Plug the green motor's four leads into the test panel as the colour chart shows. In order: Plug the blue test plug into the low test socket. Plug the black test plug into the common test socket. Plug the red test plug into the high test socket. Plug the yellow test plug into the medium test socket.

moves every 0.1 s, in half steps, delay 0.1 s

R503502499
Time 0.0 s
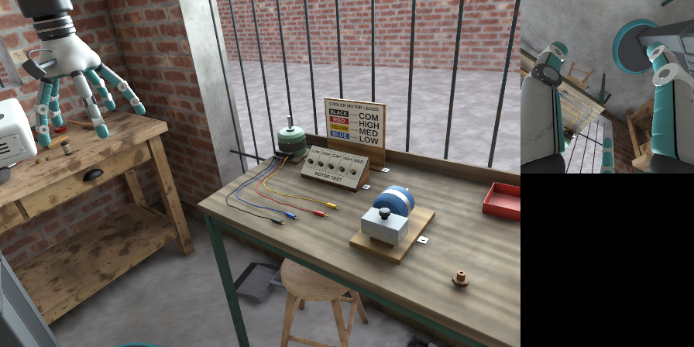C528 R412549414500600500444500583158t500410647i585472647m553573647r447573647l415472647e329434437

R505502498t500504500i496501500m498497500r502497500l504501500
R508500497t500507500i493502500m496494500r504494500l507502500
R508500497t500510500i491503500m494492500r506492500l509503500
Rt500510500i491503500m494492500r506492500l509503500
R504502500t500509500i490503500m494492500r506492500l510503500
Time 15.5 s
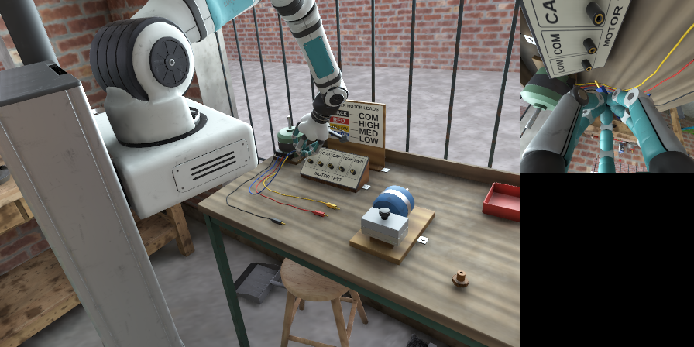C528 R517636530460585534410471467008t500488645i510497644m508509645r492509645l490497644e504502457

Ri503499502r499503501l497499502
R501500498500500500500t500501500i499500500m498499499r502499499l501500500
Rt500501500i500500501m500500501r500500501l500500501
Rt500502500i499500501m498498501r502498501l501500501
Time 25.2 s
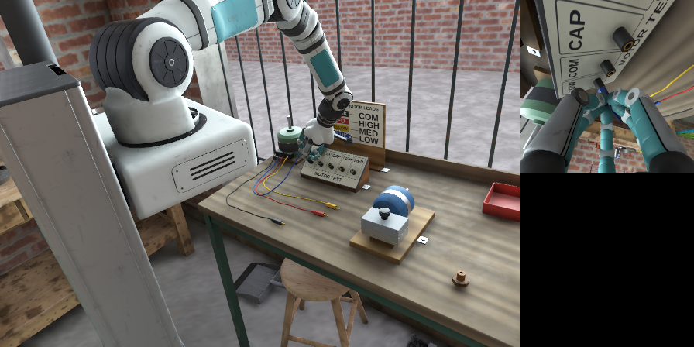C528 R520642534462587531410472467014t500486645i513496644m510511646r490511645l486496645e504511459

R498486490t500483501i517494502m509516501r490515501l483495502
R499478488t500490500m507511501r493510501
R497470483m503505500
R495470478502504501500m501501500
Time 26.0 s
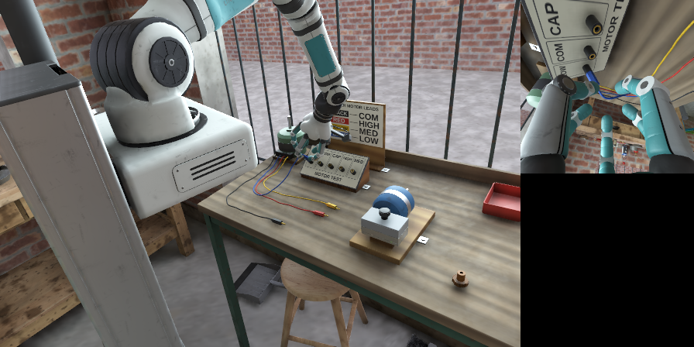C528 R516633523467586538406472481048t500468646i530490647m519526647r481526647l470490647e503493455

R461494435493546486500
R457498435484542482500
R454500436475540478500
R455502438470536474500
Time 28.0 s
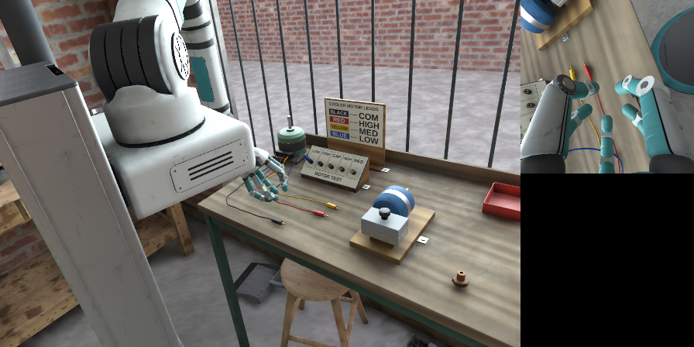C528 R489644478553580471435560546048t500468646i530490647m519526647r481526647l470490647e455495472

R486544476480522496500
R494540489492510499500
R498524495
hold
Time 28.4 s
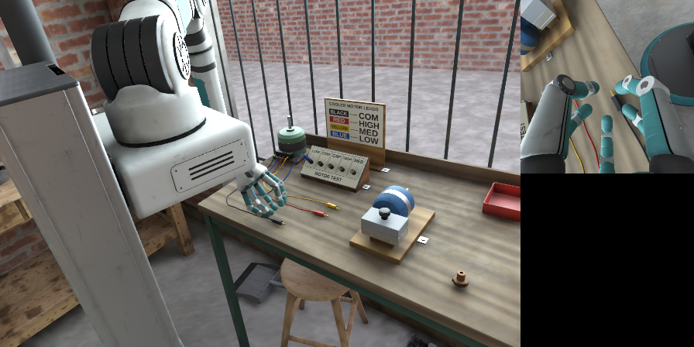C528 R487652474551575458442566547048t500468646i530490647m519526647r481526647l470490647e455506475

hold
R498512499
R498524499501502503500t500501500i499501500m499499500r501499500l502500500
R496528500t500505500i495502500m497496500r503496500l505501500
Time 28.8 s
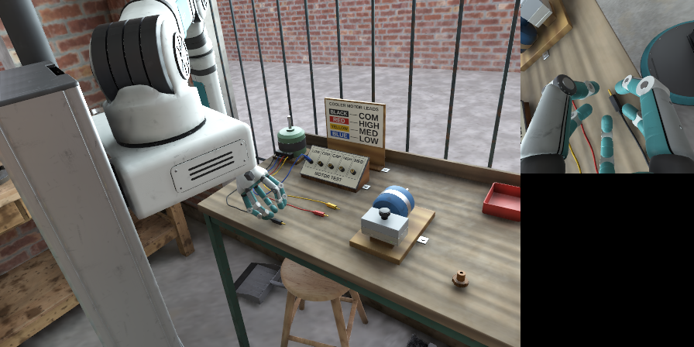C528 R487655474551576458441565548048t500468646i530490647m519526647r481526647l470490647e455509476

R495526502500500500500t500508500i492503500m495493500r505493500l508502500
R495520502t500510500i490503500m494491500r507491500l510503500
R495514502t500511500i489504500m493490500r507490500l511504500
R495510502t500511500i488504500m493490500r507490500l512504500
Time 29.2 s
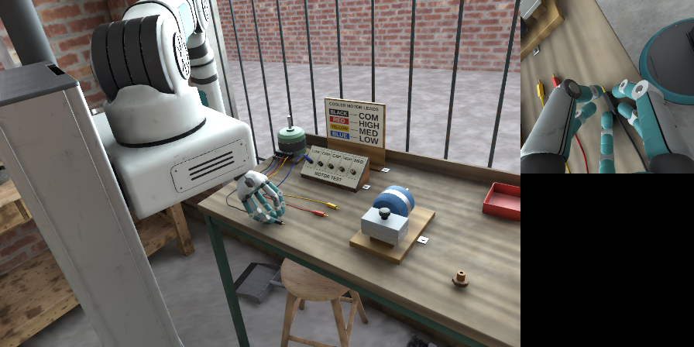C528 R486660476551575458441566547027t500479647i521493647m513517647r487517647l479493647e454514476

R496508500t500501500i497501499m498498499r502498499l503501499
R496506500t500501498i496501496m497497496r504497496l505501496
R496504500t500500497i497501496m497498496r503498496l503501496
Rt500505498i494502497m496496498r505496498l506502497
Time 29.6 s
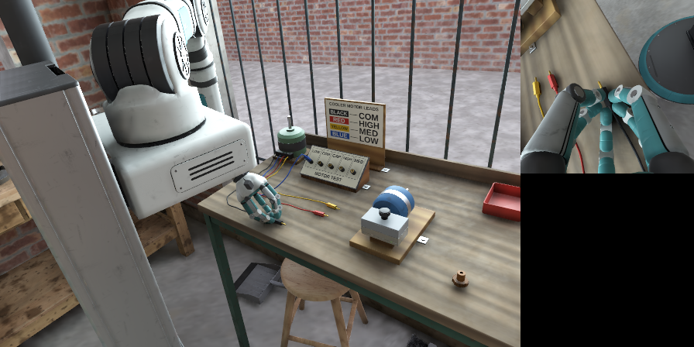C528 R485662476551576458441566548014t500483645i514496644m510511644r490510644l487495644e453515476

R498498499i495502498m495496498r505496498l505502498
R498494499t500504499i495502498l505502498
R499490497
R499486497t500501500i499501500m496498499r504498499l501501500
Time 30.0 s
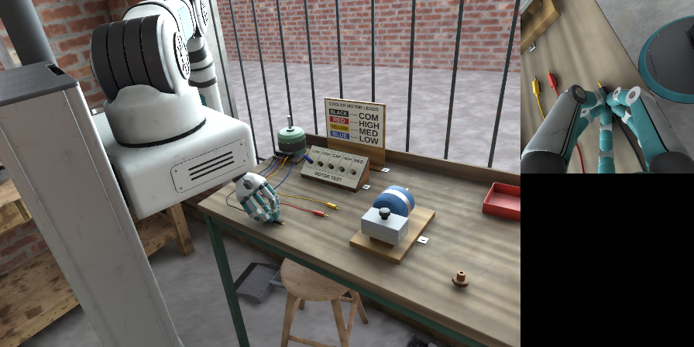C528 R485661476551576458441565548010t500487644i510496643m509509644r491509644l490496643e453515476

R501480498m496498498r504498498l501501500
R501468498i498501500
R499460497t500503499i496501498m495496497r505496497l504502498
R499472497
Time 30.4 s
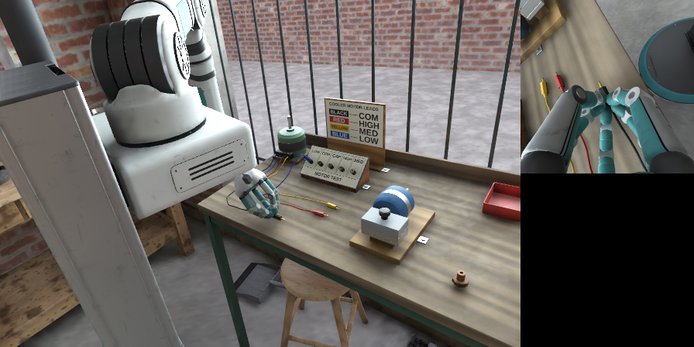C528 R485655476551576459441565548010t500487645i510496644m509510645r491509645l490496644e453509476

hold
Ri497502498m495496497r505496497
hold
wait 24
R504476502508488501500
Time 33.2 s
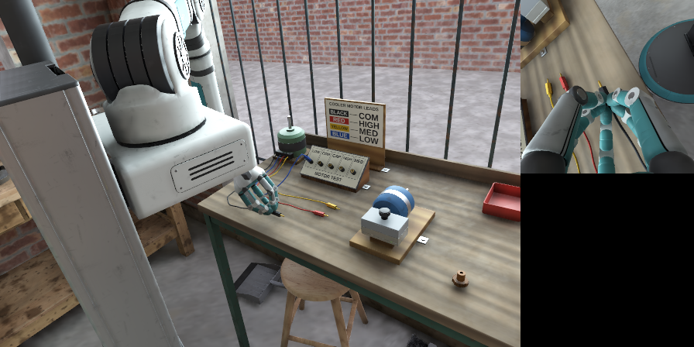C528 R485654476551576458441566548010t500488645i510496643m509509645r491509645l490496644e453508475

R512454508517474505500
R524446519525468513500
R535448531530468520500
R543450541535470531500
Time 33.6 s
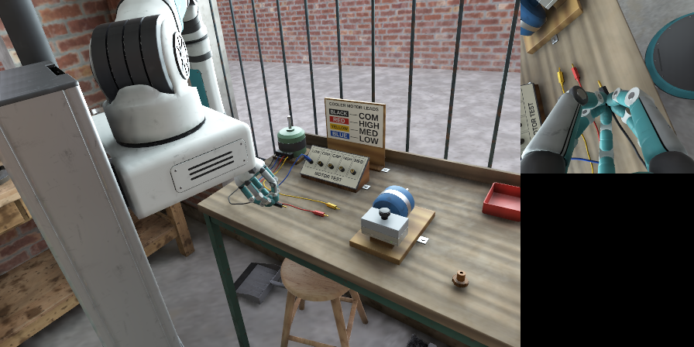C528 R489645481551584480428554544010t500488645i510496643m509509645r491509645l490496644e458490470

R548456550536472542500
R553464554534472548500
R555472553529472548500
R550478544525474542500
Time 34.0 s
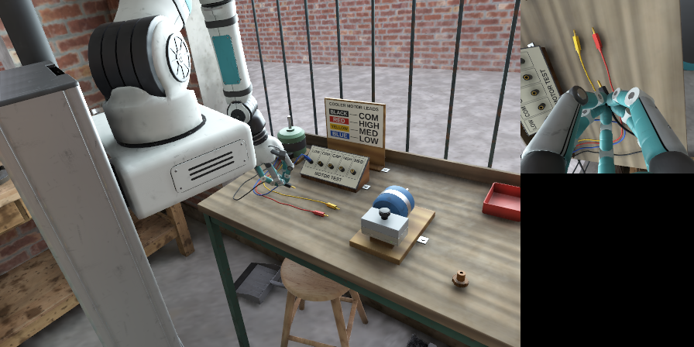C528 R498637493522597511408517535010t500488645i510497643m509509645r491509645l490496644e479477459

R538484537523478528500
R530488531521480518500l504502498
R526490529521482516500
R537492534524478519500
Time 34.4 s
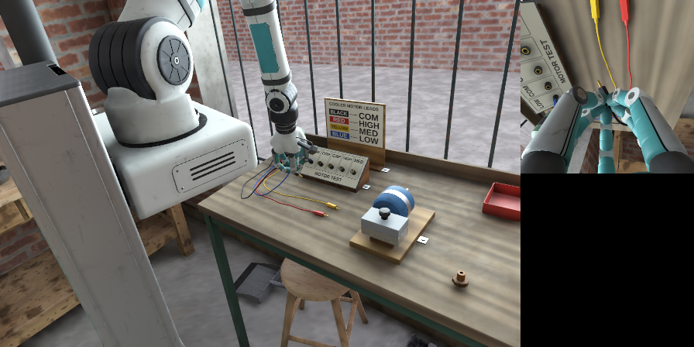C528 R506634502499596528402493520009t500488645i510496643m509509645r491509645l490496644e491478454

R550494544530468522500
R558494552530460522500
R559494555521456518500
R552502551510456511500
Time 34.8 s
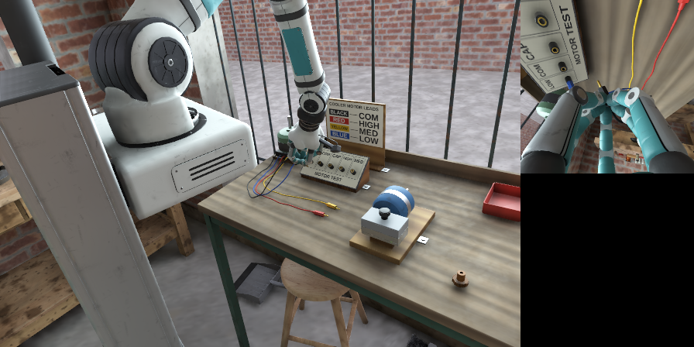C528 R516633513474587542403476492010t500488645i510496643m509509645r491509645l490496644e505489451

R541512545504460506500
R531518533501474503500
R523520521500488500500
R515516511t500503499
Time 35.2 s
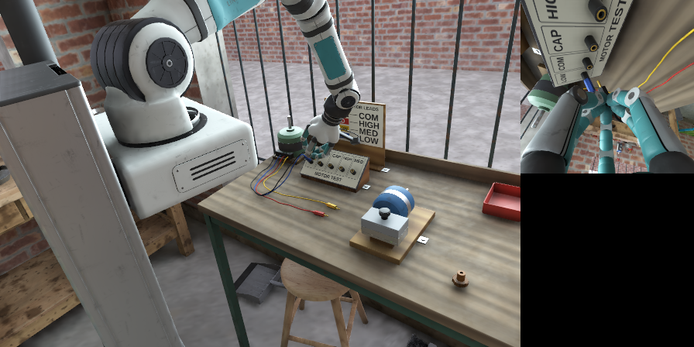C528 R524636523461585536410472467010t500488645i510496643m509509645r491509645l490496644e509502453

hold
R501500498i496501499
Rm495495497r506495497
hold
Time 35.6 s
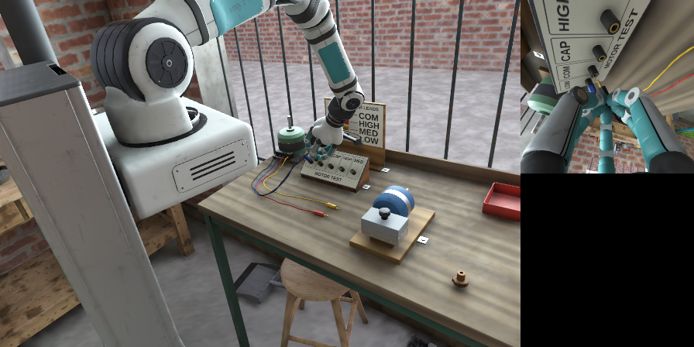C528 R525638524461585535410472467009t500488645i510496644m509509645r491509645l490497644e509504454

Ri496502498m494495497
Rt500503498l504502498
hold
R500500500m494495496r506495496l505502498
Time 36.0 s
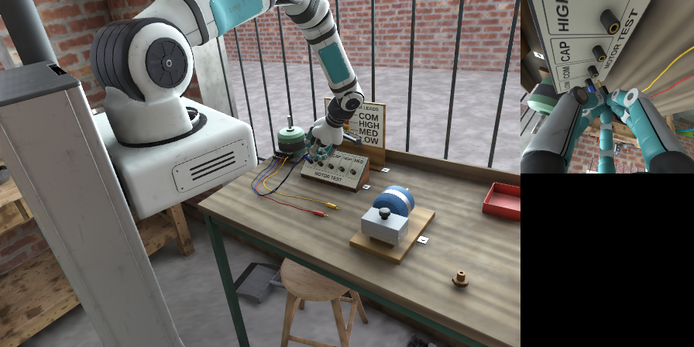C528 R525638524461585536410472467009t500488645i510496644m509509645r491509645l490496644e509504454

R503506503
R503508503
R503506503
R504504502
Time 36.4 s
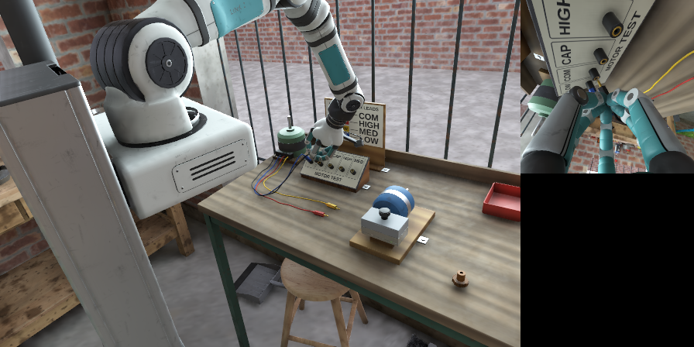C528 R526639525461585536410472467009t500488645i509496644m509509645r491509645l491496644e509506454

R502504501
hold
R501498498t500503499l504502498
R501498498i497501498m495496497r505496497l503501498
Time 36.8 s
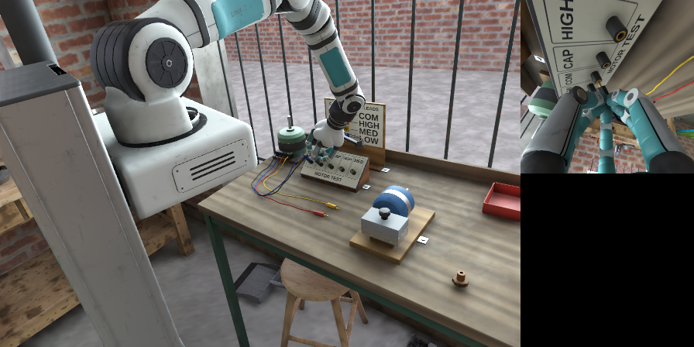C528 R526640525461585536410472467009t500488645i509496644m509509645r491509645l491496644e509508454

hold
Rl503502498
hold
hold
R503502499
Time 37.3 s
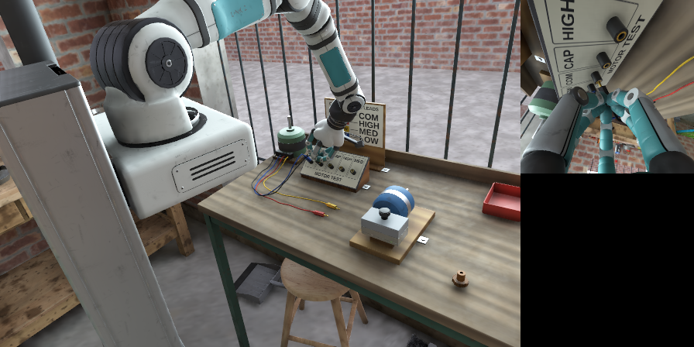C528 R527640526461585536410472467009t500488645i510496644m509509646r491509646l490497644e509508454

R505506502
R507508503
R507510505
R508510506
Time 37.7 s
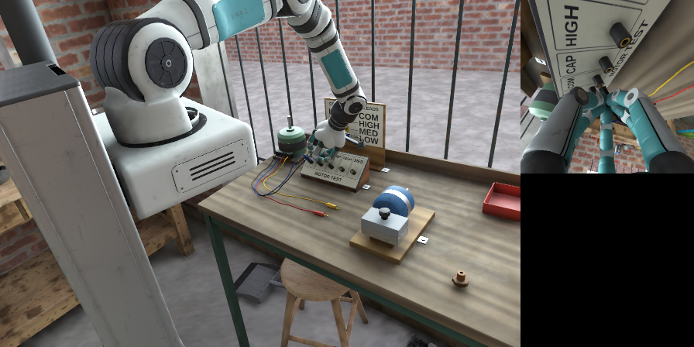C528 R528642526460585535410472467010t500488645i510497644m509510646r491510646l490497644e510511454

R508510506
R507510505
R505508504
R505508504i497501499
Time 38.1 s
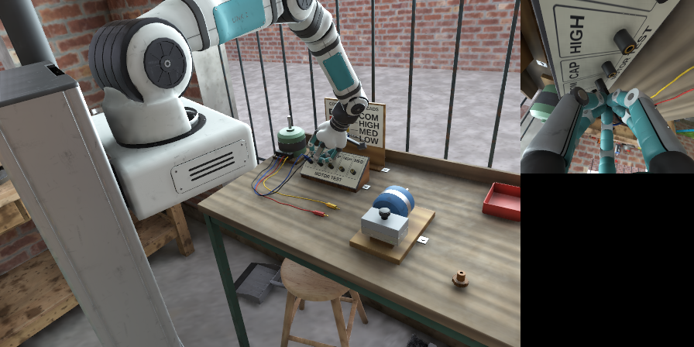C528 R529643527460585535410471466011t500488645i509497644m509512646r492512646l491498644e510513455

R503508503501502498500
hold
hold
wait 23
R499504502
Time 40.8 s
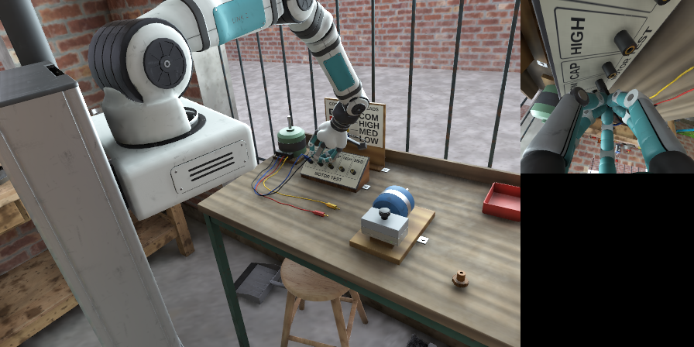C528 R529643527460584535410471467012t500489645i509498644m509512646r492512646l491498644e510513454

R498500499
R497498497
R495496496
R495494496t500497500i503498500m498499498r501499498l497498500
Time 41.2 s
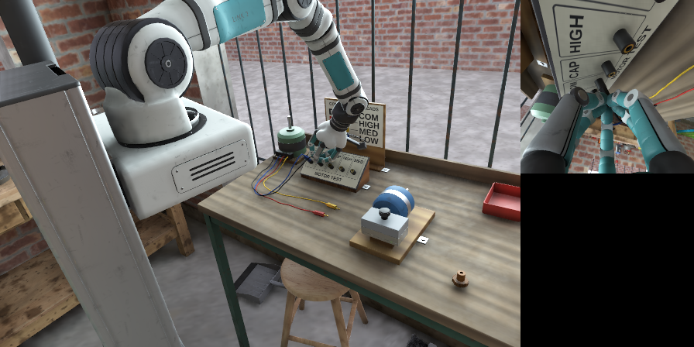C528 R528642527460585536410472467010t500488645i509498644m509511646r492510646l491497644e510511454

R498494495t500487501i513495502m505508500r495509500l487495502
R498490495t500482502i520493503m509515501r490515501l480494503
R497486492t500484501i518494502m509516501r490516501l482495502
R498478486m506510501r493510501
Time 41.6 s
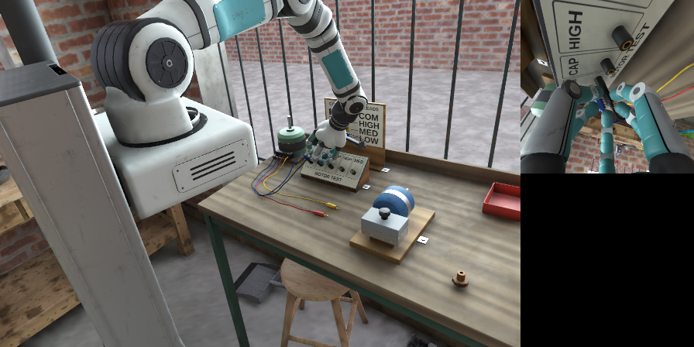C528 R528641526461585536410472467039t500472647i525492646m516522646r484522646l475492646e510509454

R497472481l495498500
R497466472502506501500m501501500r499501500
R493468462503516499500
R490474449501532492500
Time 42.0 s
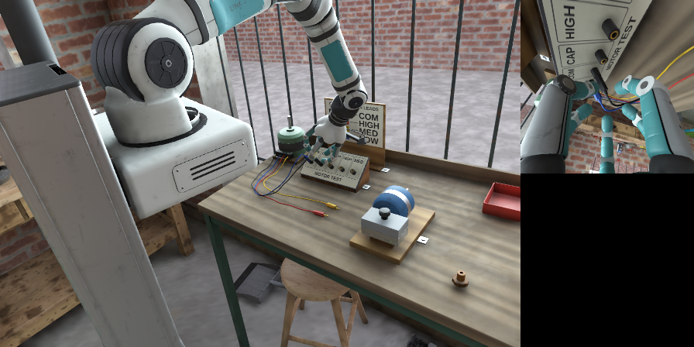C528 R528635521463584539408473472047t500468646i530490646m518526647r481526646l470490646e510499451

R484482438498546486500
R480490432487550479500
R478498431477548472500
R479504434469544467500
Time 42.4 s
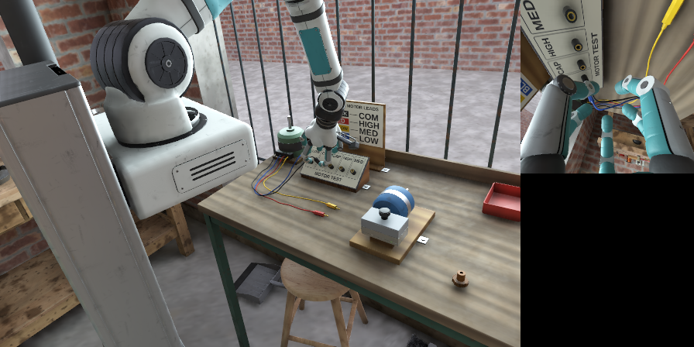C528 R525632507492591540401488508048t500468646i530490646m519526646r481526646l470490646e503483449

R479510438463540466500
R482510452471530472500
R490508469483518479500
R495506478490512483500
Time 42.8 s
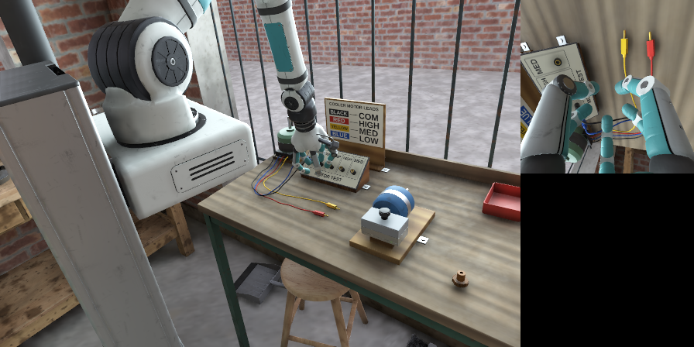C528 R523634496518596519406512531048t500468646i530490646m519526646r481526646l470490646e493478454

R495506478492510483500
R492506479490510483500
R489510475487514481500
R488520462478520471500
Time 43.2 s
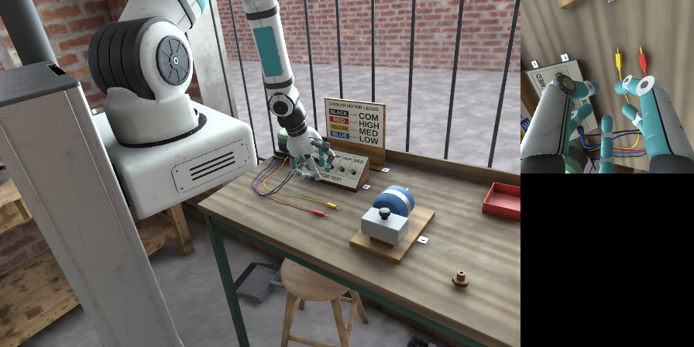C528 R522636492533594509411527538048t500468646i530490646m519526646r481526646l470490646e487480458

R486528452470526465500
R487534450463532466500
R487538455462534472500
R489542466466532483500
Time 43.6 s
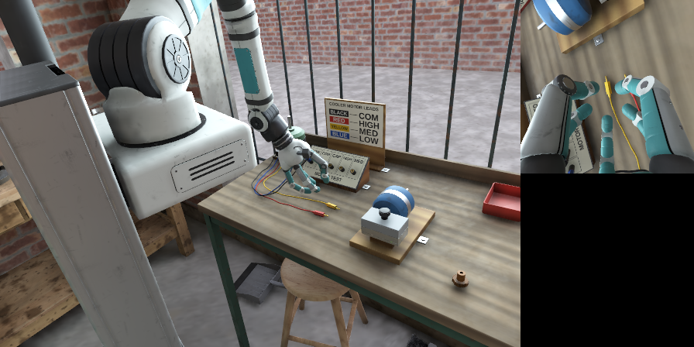C528 R520643481553582477431557545048t500468646i530490646m519526646r481526646l470490646e478494468

R493544477475528491500
R497542488488516497500
R498532495496504498500
R499514497
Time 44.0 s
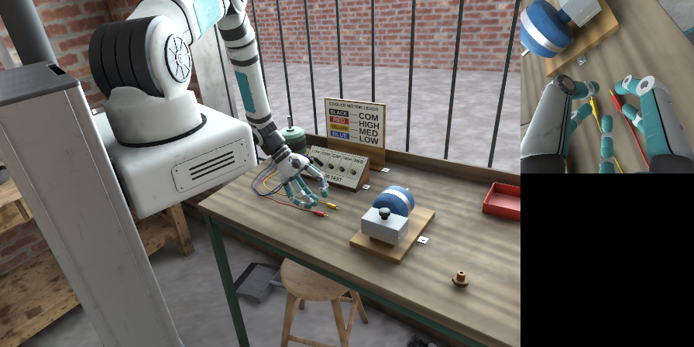C528 R519652478552575460440566546048t500468646i530490646m519526646r481526646l470490646e477508472

hold
hold
hold
R501510498
R501522498t500501500i499501500m499499500r501499500l501501500
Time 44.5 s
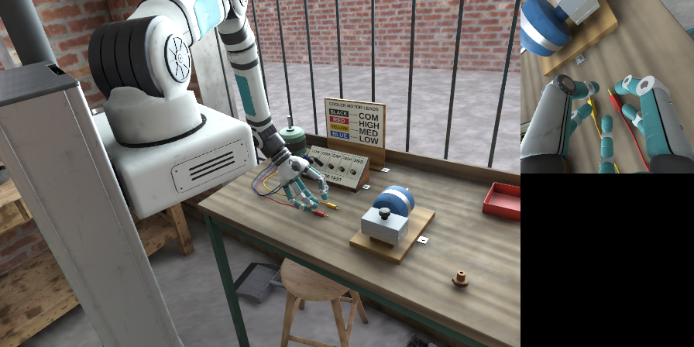C528 R519653478552575461440566546048t500468646i530490646m519526646r481526646l470490646e477509472

R498526499t500505500i496502500m497496500r503496500l504502500
R495524502t500508500i493503500m495493500r505494500l508503500
R495520502t500510500i490503500m494491500r506492500l510503500
R495514502t500511500i489503500m493490500r507491500l511503500
